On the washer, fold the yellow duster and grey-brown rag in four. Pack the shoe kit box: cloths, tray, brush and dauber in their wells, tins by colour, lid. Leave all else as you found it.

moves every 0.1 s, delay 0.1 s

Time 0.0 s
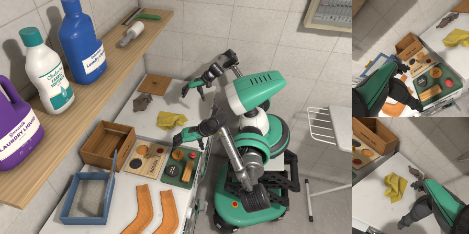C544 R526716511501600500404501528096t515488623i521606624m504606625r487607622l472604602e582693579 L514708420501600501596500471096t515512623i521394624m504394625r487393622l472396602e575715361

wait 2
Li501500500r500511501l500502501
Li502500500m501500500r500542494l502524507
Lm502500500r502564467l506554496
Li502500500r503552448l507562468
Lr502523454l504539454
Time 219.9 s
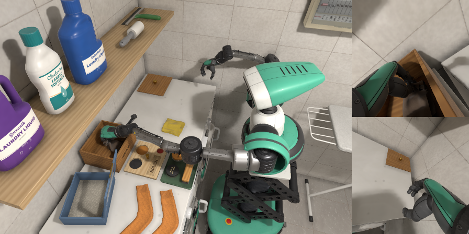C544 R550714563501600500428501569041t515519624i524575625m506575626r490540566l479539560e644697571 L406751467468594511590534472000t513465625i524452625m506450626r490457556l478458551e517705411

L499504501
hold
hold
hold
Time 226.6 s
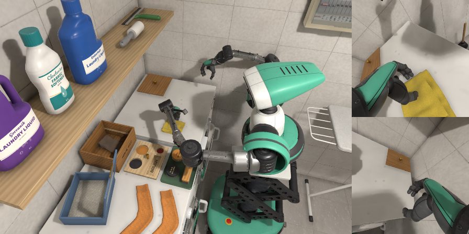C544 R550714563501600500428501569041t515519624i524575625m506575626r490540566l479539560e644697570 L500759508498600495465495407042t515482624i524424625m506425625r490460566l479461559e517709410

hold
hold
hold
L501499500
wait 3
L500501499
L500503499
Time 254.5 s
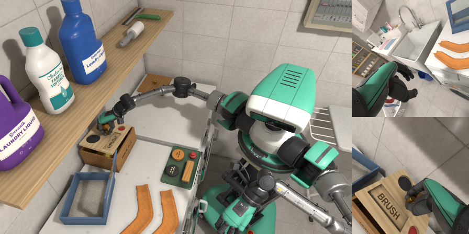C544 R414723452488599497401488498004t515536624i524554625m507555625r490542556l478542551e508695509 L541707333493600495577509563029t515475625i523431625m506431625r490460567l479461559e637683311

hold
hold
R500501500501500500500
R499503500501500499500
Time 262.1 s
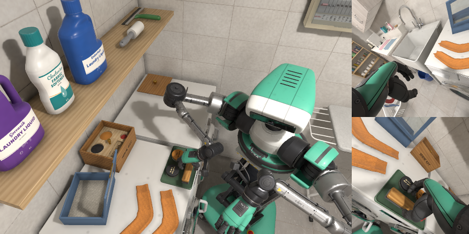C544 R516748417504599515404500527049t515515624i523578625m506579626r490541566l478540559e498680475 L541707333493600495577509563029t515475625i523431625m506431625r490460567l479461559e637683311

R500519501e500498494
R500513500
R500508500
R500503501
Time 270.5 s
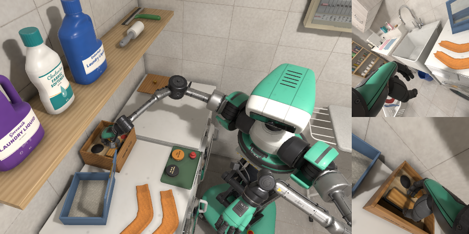C544 R421732443504599515404500529039t515519624i524572625m507573626r490542556l478542551e502681492 L541707333493600495577509563029t515475625i523431625m506431625r490460567l479461559e637683311

R513473497498480499500r500497505
R522485494497470499500r500499505l501498503
R529496494496463498500l501498503
R532500493495459498500r500501504l501499503
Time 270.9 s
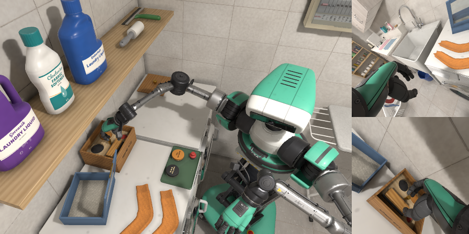C544 R426721441502599513400501504037t515521624i524572625m507573626r490539562l478540555e505681500 L541708333493600495578509563029t515475625i523431625m506431625r490460567l479461559e637683311

R532501492495458497500r500500502
R532501491495457498500r500500502l500500502
R533502491495457498500
R534503492495457497500
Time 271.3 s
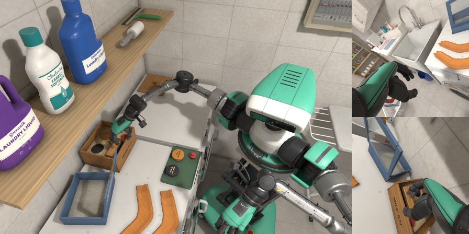C544 R438721438499600507414502449037t515521624i524572625m507573626r490540566l479539558e511688513 L541707334493600495578509563029t515475625i523431625m506431625r490460567l479461559e637683311

R539506495496459497500
R547509499497460498500
R556514502498462498500
R563517505499463498500
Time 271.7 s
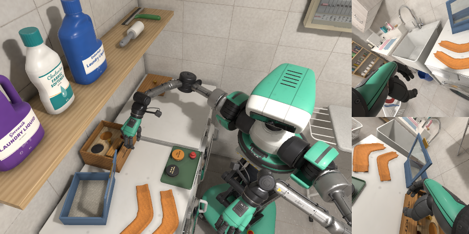C544 R454723435499600501455501411037t515521624i524572625m507573626r490540566l478539559e516694520 L541708333493600495577509563029t515475625i523431625m506431625r490460567l479461559e637683311

R567519507500464499500e520520518
R568519507500464499500e520521515
R568519507500464499500e517520511
R568519507501464498500
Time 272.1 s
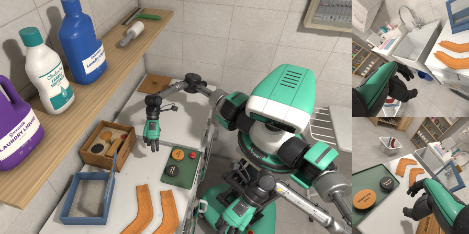C544 R479730437498600500503500400037t515521624i524572625m507573626r490540566l478539559e524702527 L541708333493600495577509563029t515475625i523431625m506431625r490460567l479461559e637684311

R569520507501464498500
R570521508501464498500
R564518507501467499500
R555515506501472499500e507508503
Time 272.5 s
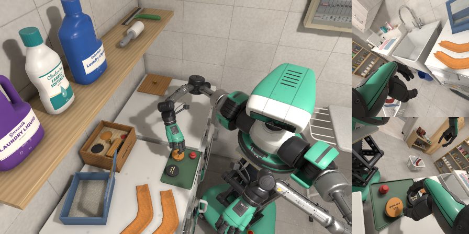C544 R506737440499600499550500413037t515521624i524572625m507573626r490540566l478539559e530707531 L541707334493600495578509563029t515475625i523431625m506431625r490460567l479461559e637683311

R540511504501479498500
R523507503500487498500
R510504502
hold
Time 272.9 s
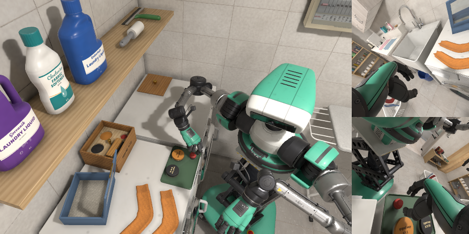C544 R523742442499600500574500433037t515521624i524572625m507573626r490540566l478539559e532709532 L541707333493600495577509563029t515475625i523431625m506431625r490460567l479461559e637683311

R501500500
R500500500501500500500
hold
hold
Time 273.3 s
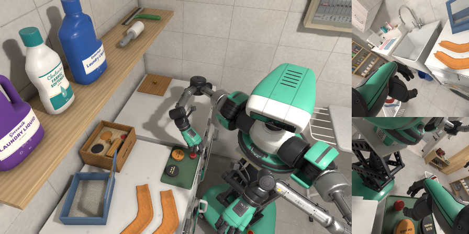C544 R524742442500600500575500433037t515521624i524572625m507573626r490540566l478539559e532709532 L541707333493600495577509563029t515475625i523431625m506431625r490460567l479461559e637683311

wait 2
R500504500
R500509500
R499517500
R499521500
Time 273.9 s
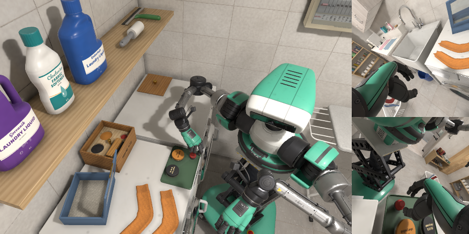C544 R524744442500600500575500433037t515521624i524572625m507573626r490540566l478539559e532709532 L541707333493600495577509563029t515475625i523431625m506431625r490460567l479461559e637683311

R499522500
R499519501
R499514501
R500509500
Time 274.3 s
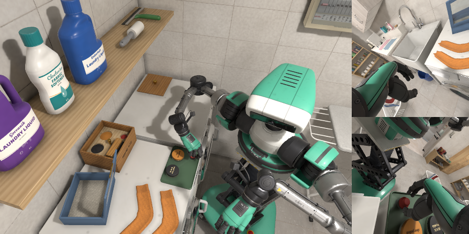C544 R523752442500600500575500433037t515521624i524572625m507573626r490540566l478539559e533709532 L541707333493600495577509563029t515475625i523431625m506431625r490460567l479461559e637683311

hold
hold
hold
Rt500505500i500495500m500494500
hold
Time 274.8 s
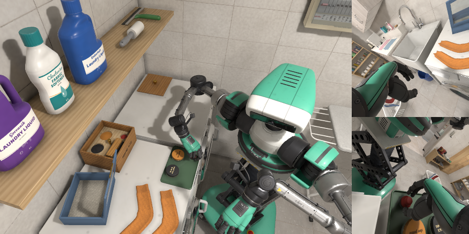C544 R523754442500600500575500433037t515521624i524572625m507573626r490540566l478539559e534709532 L541707333493600495577509563029t515475625i523431625m506431625r490460567l479461559e637683311

Rt500505500i500495500m500494500
Rt501500500i500499500m500494500
Rm500494500
Rt501504499i499497499m500498499
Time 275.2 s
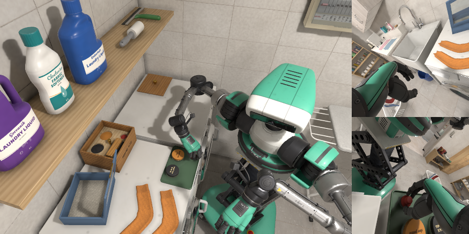C544 R523754442500600500575500433029t515524625i524568626m507567626r490540566l478539559e534709532 L541707333493600495577509563029t515475625i523431625m506431625r490460567l479461559e637683311

Rt500511498i499496499m499498498r500500498l501501498
Rt500508499m500500499r500500497
Rl501500497
Rt500504499i500496499m500499499r500500497l500500498
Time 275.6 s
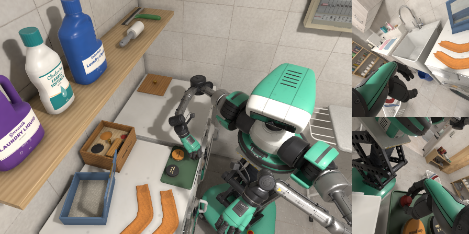C544 R523754442500600500575500433024t515527624i524567625m506565625r490540565l479539558e534709532 L541707333493600495577509563029t515475625i523431625m506431625r490460567l479461559e637683311

Rt500505499m500498499r500500497l500500498
Rt500506499i500496500m500497499l500500498
Rr500500497l500501498
Rr500501498
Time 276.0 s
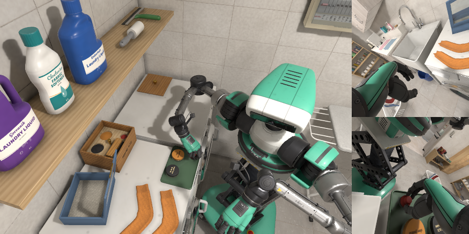C544 R523754442500600500574500433022t515528624i524566625m506565625r490540561l479539555e534709532 L541707333493600495577509563029t515475625i523431625m506431625r490460567l479461559e637683311

Ri499497499l500501499
hold
Rr500501499
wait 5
R500499500
R500498500
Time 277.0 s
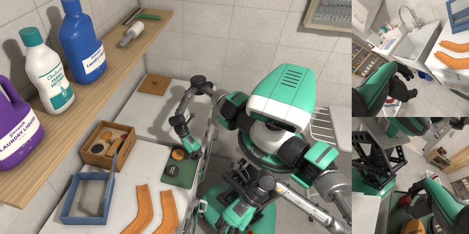C544 R523754442500600500574500433021t514529624i523565625m507564625r490541559l478541553e533709532 L541707333493600495577509563029t515475625i523431625m506431625r490460567l479461559e637683311

R500498499t501505499i500496499m500496499
Rr500501499l500500499
Ri500498500
Ri500498500m500498500
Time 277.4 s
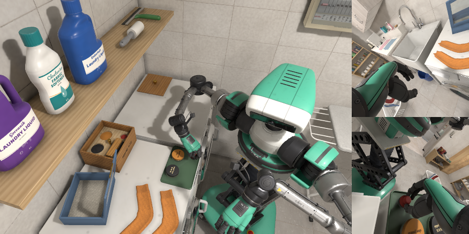C544 R523753442500600500575500433018t515530624i524563625m507562624r490542558l478541553e533709532 L541707333493600495577509563029t515475625i523431625m506431625r490460567l479461559e637683311

Rl501500500
Rt500504499i500497499
hold
hold
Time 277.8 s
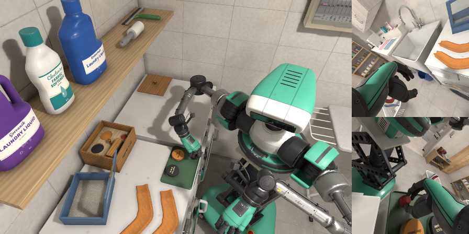C544 R523753442500600500575500433017t515530624i524563625m507561625r490542558l479541553e533709532 L541707333493600495577509563029t515475625i523431625m506431625r490460567l479461559e637683311

hold
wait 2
R500495501
R499489501
R494478502e497501498
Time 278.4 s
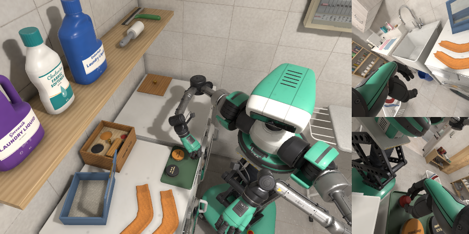C544 R523753442500600500575500433016t514531624i524563625m507561625r490542558l479541553e533709532 L541708333493600495577509563029t515475625i523431625m506431625r490460567l479461559e637683311

R486468503m500498499e493500496
R476459506e489498494
R468457508500502500500t501505499i499496499e487492493
R464462510500509500500t501506499
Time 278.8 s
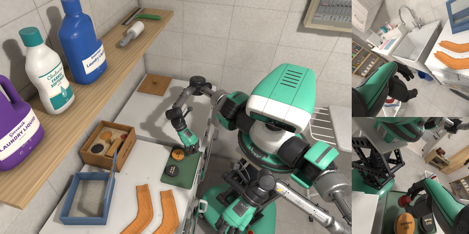C544 R518741443500600500574500433016t514531624i524563625m507559624r490542558l479541553e531708531 L541707333493600495577509563029t515475625i523431625m506431625r490460567l479461559e637683311

R462470510500516499500i499495499r500500499l500501499
R464481510500525499500m499499500r500501498
R465490510500531500500t502506499
R466494510501535500500i499494499m500498500l500500499
